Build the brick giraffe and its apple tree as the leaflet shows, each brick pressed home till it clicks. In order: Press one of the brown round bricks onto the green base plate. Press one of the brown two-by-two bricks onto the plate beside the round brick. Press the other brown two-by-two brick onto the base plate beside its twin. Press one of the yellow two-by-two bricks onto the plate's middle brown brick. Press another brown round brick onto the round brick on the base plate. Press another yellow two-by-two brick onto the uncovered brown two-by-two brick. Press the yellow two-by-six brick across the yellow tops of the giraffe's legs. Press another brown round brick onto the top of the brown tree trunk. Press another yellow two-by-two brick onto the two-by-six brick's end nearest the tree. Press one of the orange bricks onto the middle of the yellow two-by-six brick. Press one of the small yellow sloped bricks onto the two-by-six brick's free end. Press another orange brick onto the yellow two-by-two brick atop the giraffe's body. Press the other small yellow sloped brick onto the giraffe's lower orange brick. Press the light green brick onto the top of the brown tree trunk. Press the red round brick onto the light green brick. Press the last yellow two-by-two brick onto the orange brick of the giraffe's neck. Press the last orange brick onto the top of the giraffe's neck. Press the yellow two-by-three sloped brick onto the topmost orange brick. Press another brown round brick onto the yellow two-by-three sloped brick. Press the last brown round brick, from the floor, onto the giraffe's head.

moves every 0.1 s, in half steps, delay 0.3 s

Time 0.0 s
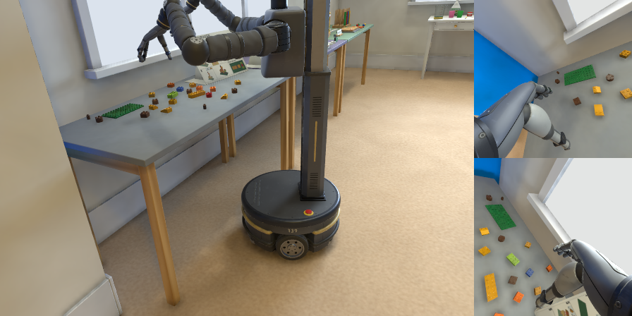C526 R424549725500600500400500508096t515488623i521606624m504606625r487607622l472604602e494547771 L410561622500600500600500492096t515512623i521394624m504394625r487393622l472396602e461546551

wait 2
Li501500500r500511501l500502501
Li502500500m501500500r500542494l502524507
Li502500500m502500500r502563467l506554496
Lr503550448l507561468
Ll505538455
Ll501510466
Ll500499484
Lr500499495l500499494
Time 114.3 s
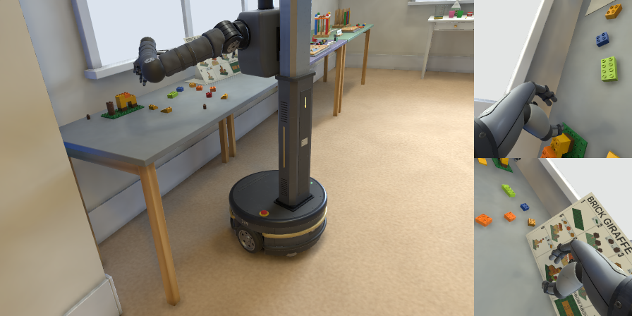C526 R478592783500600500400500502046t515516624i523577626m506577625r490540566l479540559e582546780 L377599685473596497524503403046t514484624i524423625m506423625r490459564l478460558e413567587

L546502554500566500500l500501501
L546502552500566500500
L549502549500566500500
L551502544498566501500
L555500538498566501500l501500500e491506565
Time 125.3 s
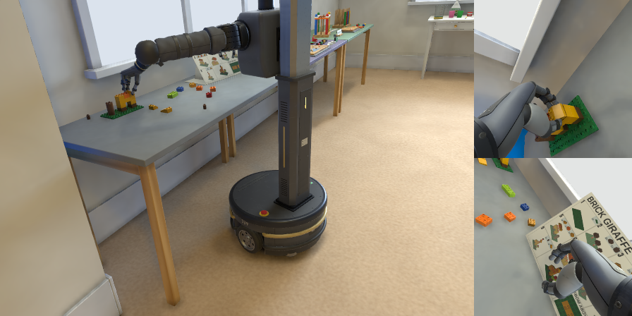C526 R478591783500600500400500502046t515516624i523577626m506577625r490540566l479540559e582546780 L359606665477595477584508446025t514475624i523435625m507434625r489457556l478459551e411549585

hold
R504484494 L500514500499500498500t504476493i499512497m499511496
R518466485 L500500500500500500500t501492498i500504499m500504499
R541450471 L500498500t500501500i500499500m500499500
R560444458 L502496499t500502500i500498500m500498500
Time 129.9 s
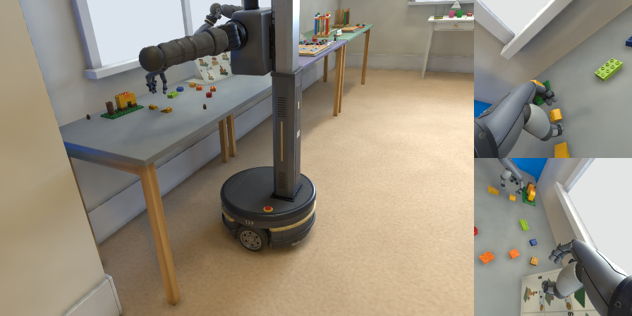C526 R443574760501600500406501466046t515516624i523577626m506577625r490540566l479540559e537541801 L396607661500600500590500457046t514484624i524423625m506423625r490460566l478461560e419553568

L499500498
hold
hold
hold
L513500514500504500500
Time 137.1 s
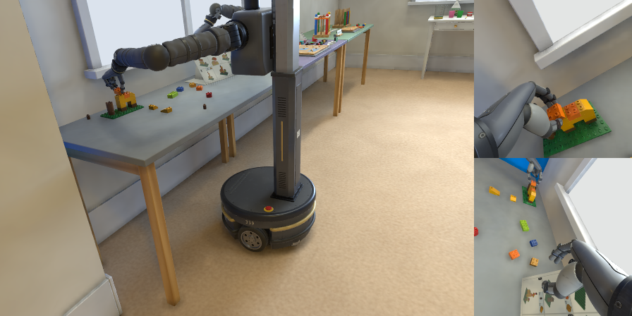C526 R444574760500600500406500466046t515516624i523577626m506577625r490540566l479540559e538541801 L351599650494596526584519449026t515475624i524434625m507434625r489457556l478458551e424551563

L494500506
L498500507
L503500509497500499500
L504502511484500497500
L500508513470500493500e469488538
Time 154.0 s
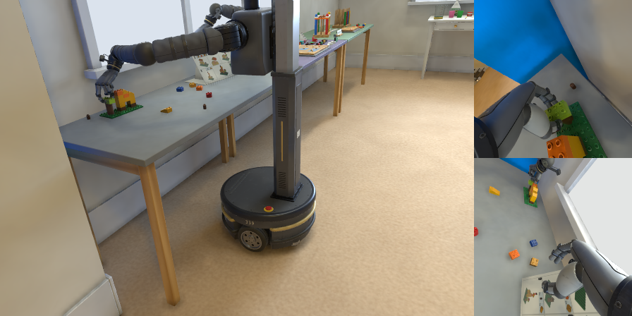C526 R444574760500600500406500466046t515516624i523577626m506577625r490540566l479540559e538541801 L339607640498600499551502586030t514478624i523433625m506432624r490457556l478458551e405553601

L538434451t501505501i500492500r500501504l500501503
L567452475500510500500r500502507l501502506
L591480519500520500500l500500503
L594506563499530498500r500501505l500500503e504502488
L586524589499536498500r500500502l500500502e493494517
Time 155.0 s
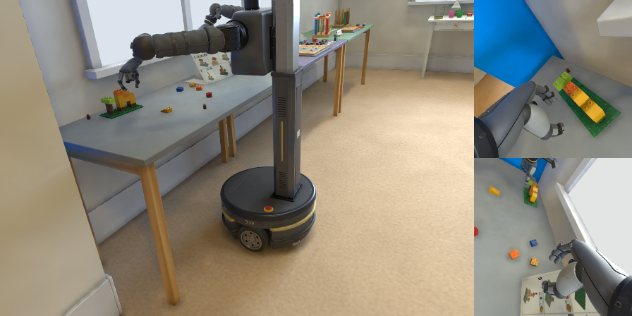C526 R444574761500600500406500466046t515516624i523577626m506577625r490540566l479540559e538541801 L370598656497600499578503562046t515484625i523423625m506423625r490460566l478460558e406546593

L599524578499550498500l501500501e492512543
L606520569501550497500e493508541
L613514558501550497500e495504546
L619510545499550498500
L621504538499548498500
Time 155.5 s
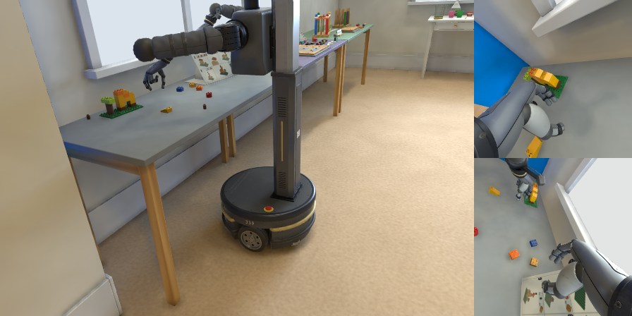C526 R444574760500600500406500466046t515516624i523577626m506577625r490540566l479540559e538540801 L400606680498600500599502515046t515484625i523423625m506423625r490460566l479461560e404550605

L626502533499546498500
L624500529499544498500e501482576
L622500530499540498500e503450594
L615504528499536498500e516444609
L596518522499528498500e521464598
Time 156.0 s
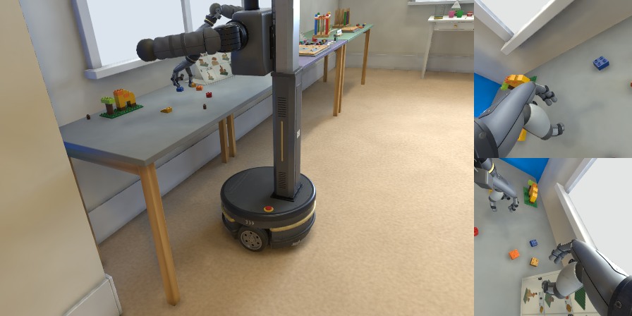C526 R444574760500600500406500466046t515516624i523577626m506577625r490540566l479540559e538541801 L430607689499600500597501475046t515484625i523423625m506423625r490460566l479461560e403550622

L571530516499520498500
L541534509499514498500
L516532503499508498500
L503520501
hold
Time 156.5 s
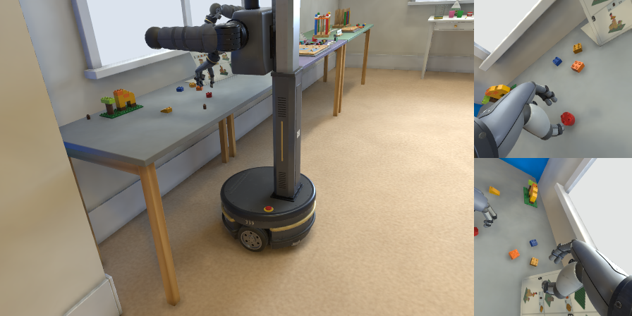C526 R444574761500600500406500466046t515516624i523577626m506577625r490540566l479540559e538540801 L453613695500600500588500453046t515484625i523423625m506423625r490460566l479461560e408545644

hold
hold
L504510499t500494500i500505500m500504501
L509524497503502501500
L508534497t500494500i500505500m500505500
L504536499t500495500i500505500m500506500e506516511
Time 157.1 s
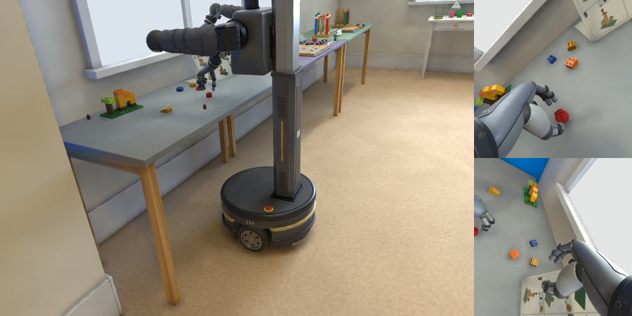C526 R444574760500600500406500466046t515516624i523577626m506577625r490540566l479540559e538540801 L454616695500600500587500452044t515483625i523424625m506423625r490460566l479461560e408547645

L499522498t500495500i500505500m500506500e501506504
Lt500495500i500505500m500505500
L500500500t500495500i500505500m500506500
Lt500500499i500505500m500501500
Lt500497499i500501500m500502499
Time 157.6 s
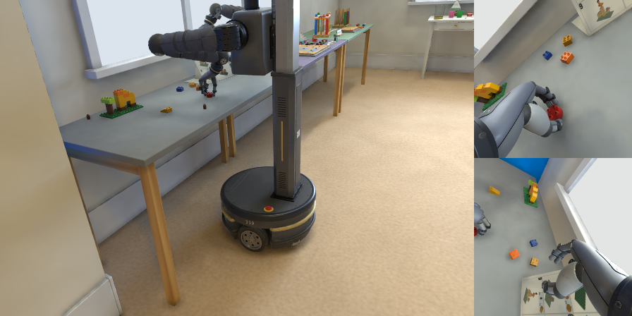C526 R444574761500600500406500466046t515516624i523577626m506577625r490540566l479540559e538541801 L455622694500600501587501451028t515475625i523433625m506431626r490460566l479461560e409551646

Lt501484496i499505498m500507497r500500499l500500499
Lt502473491i499510496m500512495r500500497l500500497
L499496498t503470489i498513495m500514494
L499478498500498500500t502472490i498513496r500500497l501500497
L492460494499494498500m499515494r500500497l501499497
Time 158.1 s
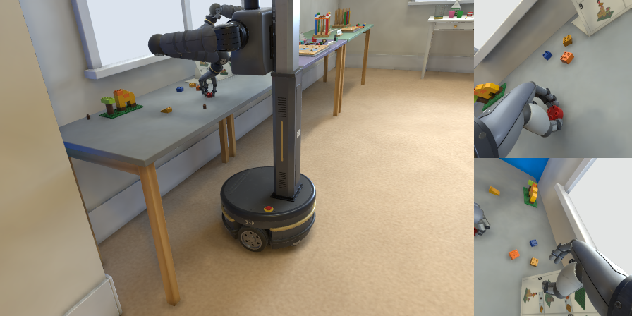C526 R444574761500600500406500466046t515516624i523577626m506577625r490540566l479540559e538541801 L455623694500600501587501451025t515474624i524435625m506433626r490460565l479461559e409551646

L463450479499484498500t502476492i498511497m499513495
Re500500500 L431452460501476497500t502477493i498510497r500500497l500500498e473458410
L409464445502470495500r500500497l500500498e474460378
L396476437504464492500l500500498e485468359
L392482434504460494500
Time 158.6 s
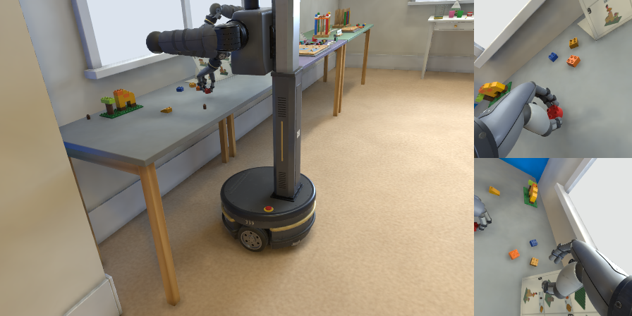C526 R444574761500600500406500466046t515516624i523577626m506577625r490540566l479540559e538541801 L449614691501600501591500458023t516472624i524435625m506433625r491460561l479460555e405545636

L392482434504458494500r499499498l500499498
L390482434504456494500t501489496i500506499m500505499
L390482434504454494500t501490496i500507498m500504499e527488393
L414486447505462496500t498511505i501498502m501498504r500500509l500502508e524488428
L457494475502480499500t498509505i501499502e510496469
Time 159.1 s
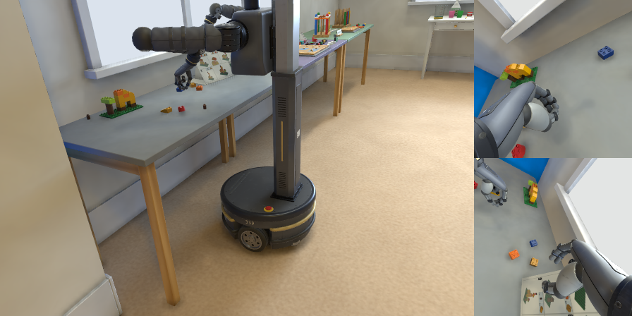C526 R444574760500600500406500466046t515516624i523577626m506577625r490540566l479540559e538541801 L421607674506600506600494493000t517453619i522443623m506445621r490459557l479459552e405539598

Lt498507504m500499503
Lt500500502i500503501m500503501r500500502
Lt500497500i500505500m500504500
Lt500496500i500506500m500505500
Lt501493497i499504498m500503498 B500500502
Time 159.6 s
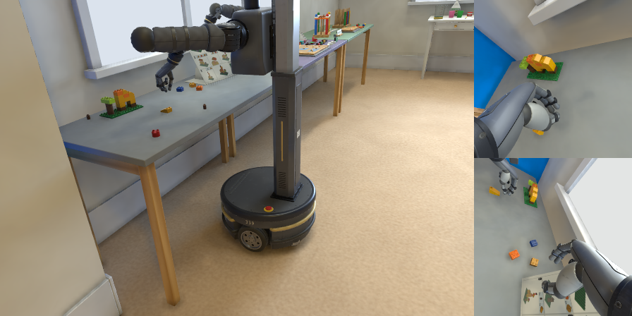C526 R444574760500600500406500466046t515516624i523577626m506577625r490540566l479540559e538540801 L407605666507599510599492515003t515461624i524443625m506444625r490459566l478461559e408538588

L500500500t502481492i498509496m499509495r500500498l501499498 B500500510
Lt503472487i497513494m498513493r500500497 B500500524
L499500498t502482493i498509497m499508496r500500497l501499497 B500500539
R496500495 L499500496t500492498i498504499m498504499r500500497 B500500552
L499500496t499500500i499500500m497500501r500500497l500500498 B500500561
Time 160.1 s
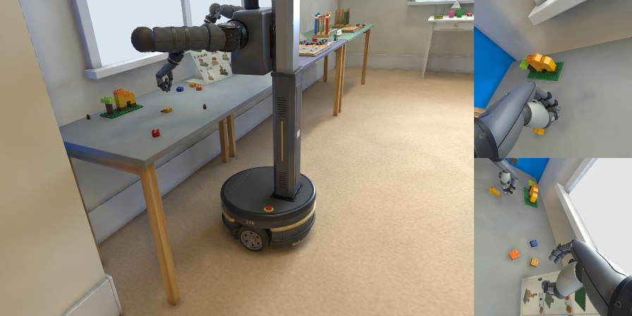C526 R442574759500600500407500464046t515516624i523577626m506577625r490540566l479540559e534540802 L407605664506599510598492516000t515455623i524448625m507449624r490460565l479461558e411538585

Lm499500500r500500497l500500498 B500500568
L501500497l500500498 B500500572
Lr500499499l500499499 B500500572
B500500569
B500500563
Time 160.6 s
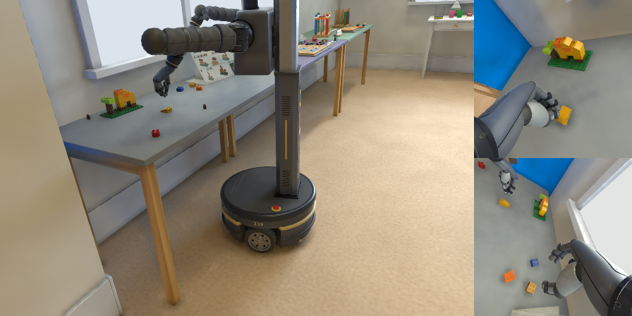C526 R422574738500600500417500445046t515516624i523577626m506577625r490540566l479540559e500540799 L409605637504599511592492537000t515456624i524447626m506448625r490460560l479460555e432538560

Ll500500501 B500500554
L501498502i499502499r500500501 B500500542
B500500529
L499500503t500498499 B500500514
R501500504 L499500504m500501500
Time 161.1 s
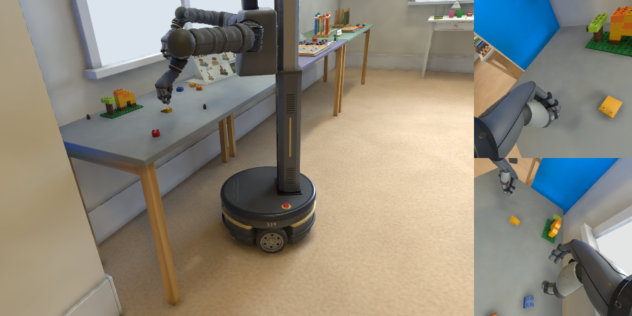C526 R407574711500600500432500427046t515516624i523577626m506577625r490540566l479540559e470540790 L418605610501599512581492558000t515456624i524447625m506448625r490459560l478459554e456538541

hold
hold
hold
L499500498
hold
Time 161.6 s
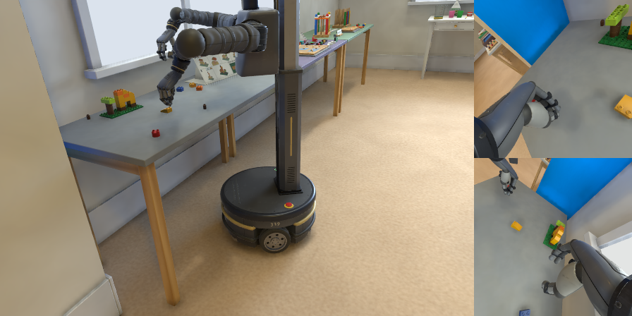C526 R405574707500600500435500424046t515516624i523577626m506577625r490540566l479540559e467540789 L419605607501599511579492561000t515456623i524447625m506448625r490459561l478459555e459538540

Lm500502499
hold
hold
L497502478t500498500m501500500l501501500
L490506453498500501500t500507501i501494501m501492501r500500502l500501501
L484508423494500500500t500520501i501482501m500485501r500501504l500500502
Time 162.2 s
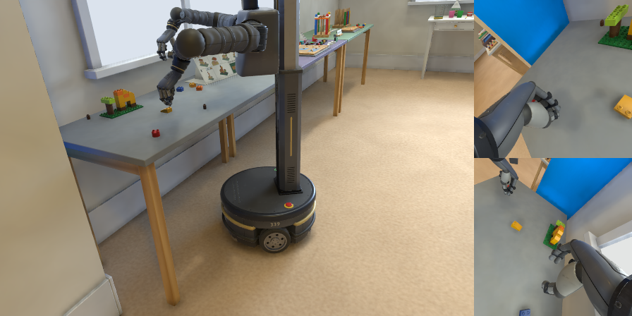C526 R405574707500600500435500424046t515516624i523577626m506577625r490540566l479540559e467540789 L419605606501599511579492561000t515456623i524447625m506449625r490459561l478459555e459538540

L479510402492500501500t500525501i502477501m501474501r500501505l500500502
L475512390490500501500t500520500i499483500m500483500r500501503e575504455
L476514388490500501500i499491499m500489499r500500502l500500502e570502465
L479518402490500501500
L483522421492500501500
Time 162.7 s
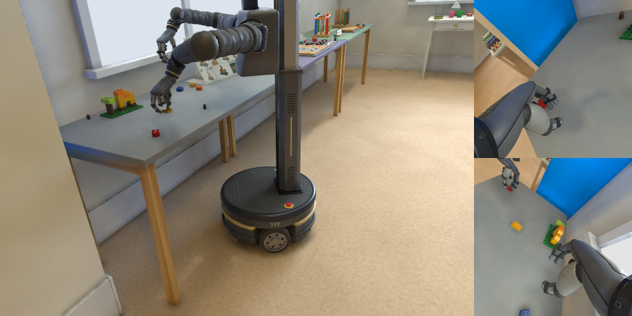C526 R405574707500600500435500424046t515516624i523577626m506577625r490540566l479540559e467540789 L415608585501600506579496561038t515479625i525426626m507426626r490460565l478460557e475540530

L490528453l501501501
L495528479
L497518492498500501500
hold
hold
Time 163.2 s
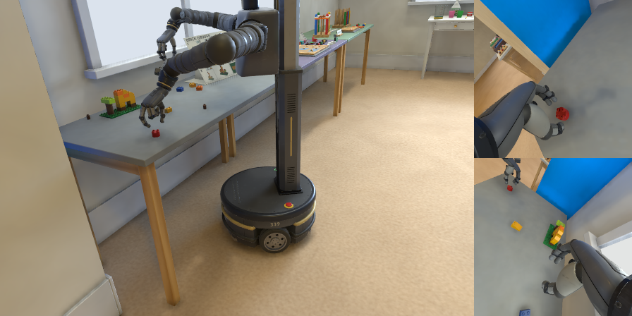C526 R405574707500600500435500424046t515516624i523577626m506577625r490540566l479540559e467540789 L411614567500600501579499561046t515483624i524423625m506422625r490460566l479461559e484542525

hold
R500504506501512502500 L499516503501500502500t500495500i500505500m500505500
R501510515503526503500 L497532503
R503516520505540502500 L498532501t500495500i500505500m500505500
R503520522506552504500 L498524501t500496500i500505500m500505500
R506520523506560504500 L500514500t500496500i500505500m500505500
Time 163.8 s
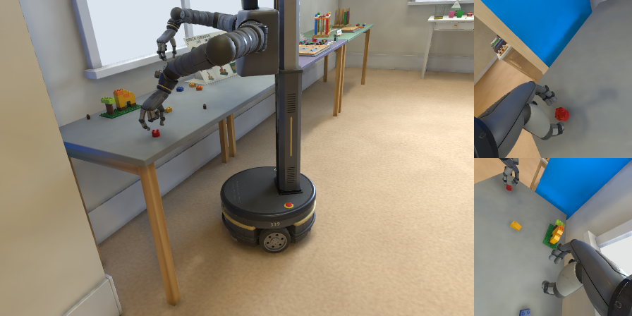C526 R405575708499600501430500428046t515516624i523577626m506577625r490540566l479540559e468541790 L410617567500600500579500561041t515481624i524425625m506425625r490460566l479461559e483544526

R506520523508564504500 Lt500496500i500505500m500505500
R503518522510568503500 Lt499496500i500505500m500505500
R503518520511568502500 Lt499500500i500505500m499500500
R503518520511568501500e450488473 Li499505500m500499500
R505518520510568499500 Lt500495499i499502499m500503499
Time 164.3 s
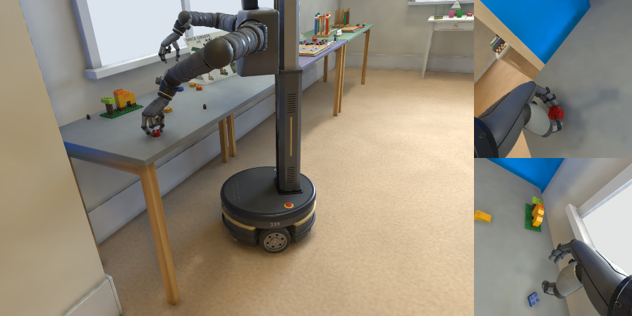C526 R406580715498600508404500473046t515516624i523577626m506577625r490540566l479540559e467541789 L410622567500600500579500561028t516476625i524433625m506432625r490460566l479461559e482545526

R505518520509568497500 Lt501485497i499504499m500507498r500500498l500500498
R505520521509566495500 L500496500t502483496i499505498m500507498r500500497
R505520521511566494500e453480463 L498478501500502500500t502483496i499507498m500508498l501500497
R506520523510568492500e459462461 L494458506501504502500i499508498m500509497r500500497e501482497
R507520527508568493500e470456468 L472448529503508503500r500500497l501499498
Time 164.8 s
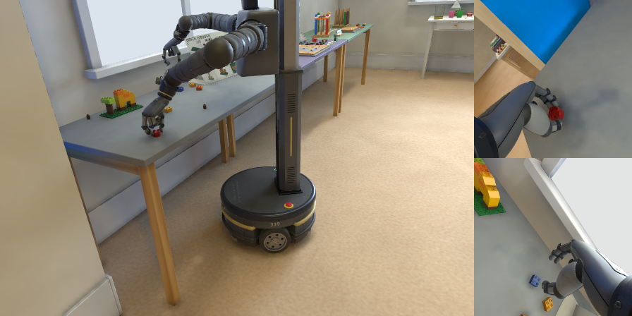C526 R408585721506599515407500536046t515516624i523577626m506577625r490540566l479540559e454540781 L410622567500600500579500561025t515474625i524436625m506433625r490460565l479461558e482545526

R512526534506564494500e481464475 L448448556504514505500r500500497l500500498
R522544558505542496500e514484510 L429460575504520505500r500500497l500500498
R536562579501518497500e550514546 L418470586506524504500
R547568585499506498500e567534559 L414474589506526506500r500500497l500499498
R548566583e572536555 L416476588507528508500t501482495r499499498
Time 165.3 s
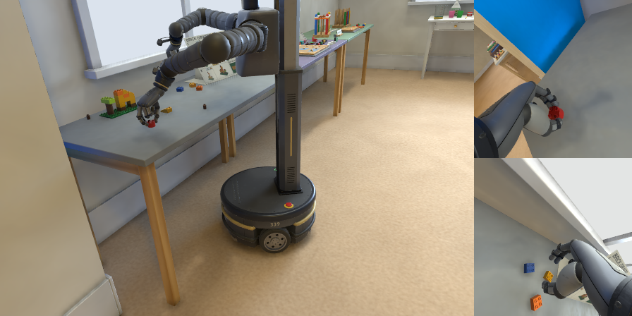C526 R411592729521597514443500583046t515516624i523577626m506577625r490540566l479540559e449531775 L402610575497600502584501554024t515474625i524436625m507433625r491460561l479460555e474540530

R541558568 L416478586509528507500t501480494i498509497m499510496l500499498
R533550552 L413478585511528507500t502478493i498510497m499511496r500499499
R520540533 L412478588511528507500t502477492m499512495r500499499l500499499
R508532518 L414478587511528507500t502477493
R503518508 L414478587510528505500t502478493i499511496r500499499e445500568
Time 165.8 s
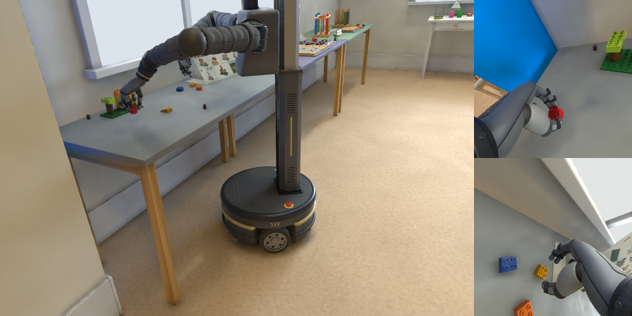C526 R422609750522597513447501585046t515516624i523577626m506577625r490540566l479540559e466540789 L378604599493599510595503532024t515473624i524436625m506433625r490460558l479459552e455538544

L413478585510526505500e444502577
L414478583508524506500e448506582
L419480579508522504500i498509497r499499499
L433486568508516504500
L446494553505510502500
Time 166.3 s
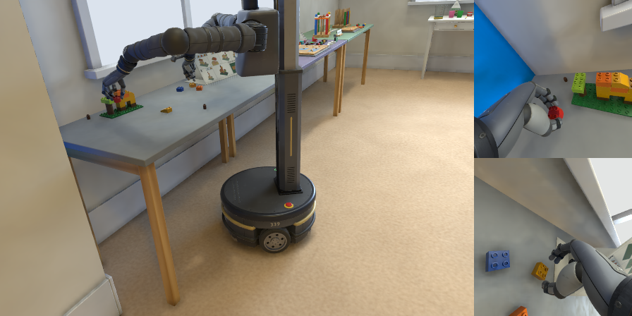C526 R424614754522597514447500585046t515516624i523577626m506577625r490540566l479540559e468542790 L354597624493597521600505507023t515473624i524437625m505433625r490458556l478458551e440539563

L466508531503506501500
L482516515
L493512505501500502500
L498504501
hold
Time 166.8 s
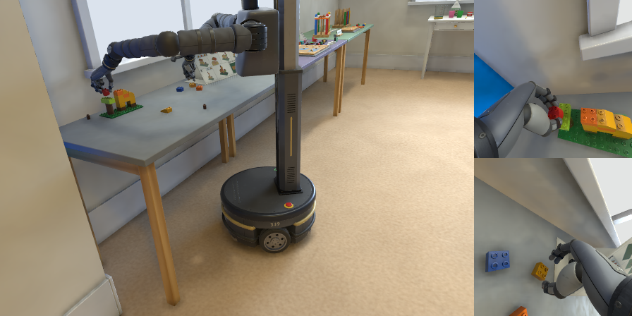C526 R424615754522597513447500585046t515516624i523577626m506577625r490540566l479540559e468542790 L340596639495596526600506495023t515473624i524437625m505433625r490458556l478458551e433544579

L501500497
hold
hold
hold
L503508501496506501500t502471489i498513495m500515493r500499500
L503514501494510502500t502469488i498514495m500516493
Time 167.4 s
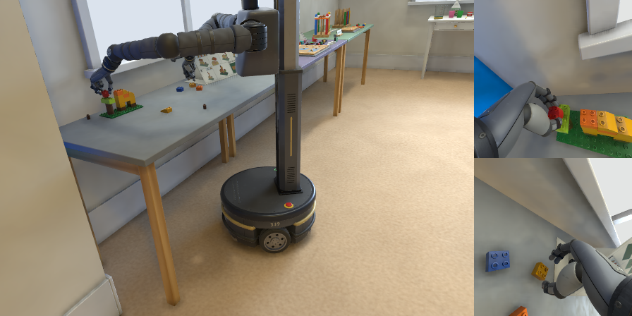C526 R424614754522597513447500585046t515516624i523577626m506577625r490540566l479540559e468542790 L340597639494596527600507495023t515473624i524437625m505433625r490458556l478458551e433544579

L503514501496508501500
L501510502m501517493
L497504503
L493500505
L496500508
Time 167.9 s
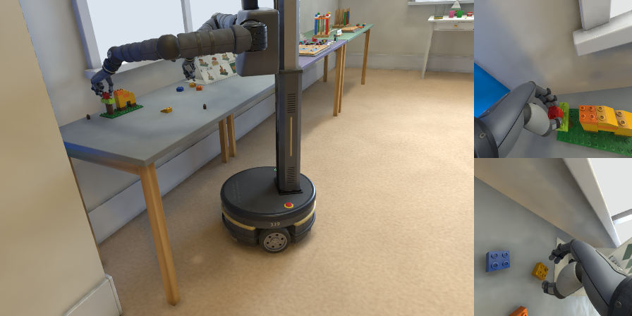C526 R424614754522597513447500585046t515516624i523577626m506577625r490540566l479540559e468542790 L340600639495597524599508490022t515472624i525438625m505433625r490457556l478458551e433546580

L503500509497500499500
L504500511484500497500
L500506513468500494500
L498522513464500493500
L499536509468500494500
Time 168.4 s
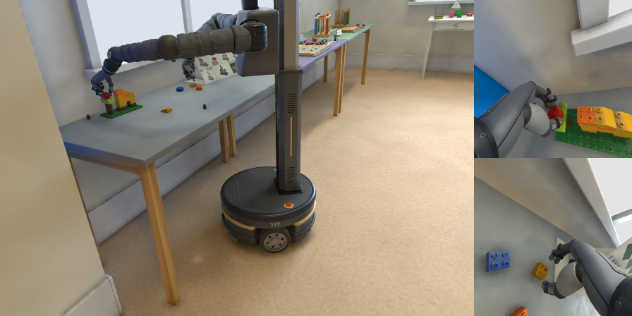C526 R424614753522597514447500585046t515516624i523577626m506577625r490540566l479540559e468542790 L340600641496598519599506490022t515472624i525438625m507433625r490457556l478458551e432545583

L501534502481500494500
Lt504468488m499516494
hold
hold
R495522498500498500500t500504500i500496500m500496500 L500514500499500498500t503476492i497510497m500512496e502496499
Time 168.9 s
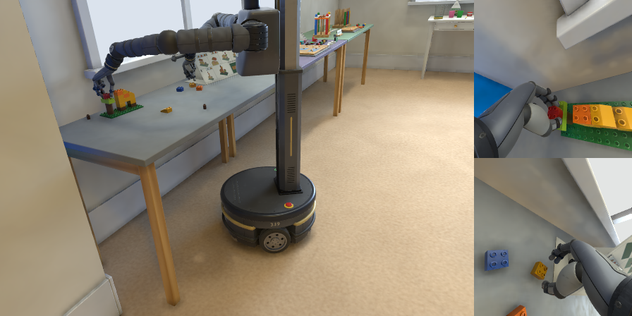C526 R424614754522597513447500585046t515516624i523577626m506577625r490540566l479540559e468542790 L339602642499600498599501489022t515472624i525438624m506433625r490457556l478458551e430543595

R494540496t500505500i500495500m500495500 L500500500500500500500t501492498i499503499m500504499
R497538497i500495500m500495500 L501498502t500501500i500499500m501500500
R499524498t500504500i500494500m500495500 L500496500t500502500i501498500m500498500
R502512499t500503500i500494500m500495500 L502476499t500502500i500497500m500497500
Rt500503500i500494500m500495500 L502460493t500503500i500496500m500496500
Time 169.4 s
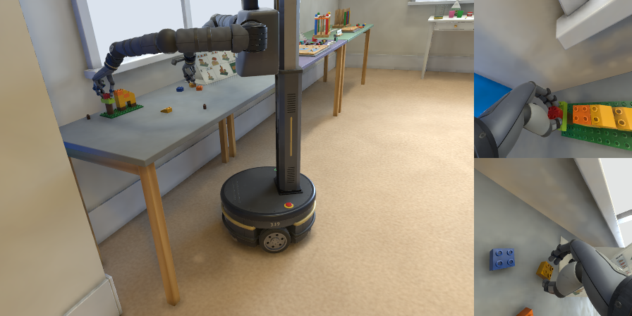C526 R423620753522597514447500585037t515520624i523572626m506572625r490540566l479540559e466544789 L339601642499600498599501489024t515474624i525437625m506432625r490457556l478458551e430542595

Rt500504500i500494500m500495500 L503472461t500510500i500488501m500490500r500502503l500501501
Rt500499500i500499500m500495500 L505500428502500499500t500508500i499489501m500493500r500503504l501502505
Rt500506499i500497499m500498499 L504518408r500502506l500501504e515502427
Rt502519495i499491497m500493496r500500497l500500498 L506528407i499497500l500501503e516508431
Rt503531490i498486495m500488494 L507532415502500499500l500500502e517514439
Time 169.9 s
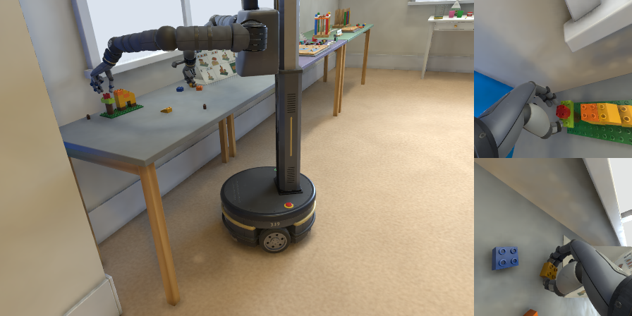C526 R424622753522597514447500585029t515522624i524566626m506566626r490540566l479540559e466544789 L340596635499600498599501489043t514483624i525426625m506423625r490459559l478460553e431539587

R501498502t503532489i498484495m499486494r500500497l500500497 L507534428r500500502e515520450
R497480499500496500500t503532489i498483494m499485494r500500497 L504532450502500499500r500500502l500500502e510518469
R495460493500492500500r500500497l501500498 L501526472r500500502e507514485
R481452475498484501500r500500497l501501498 L502516487r500500502l500500502
R465452455498476501500r500500497l500501498 Ll501500501
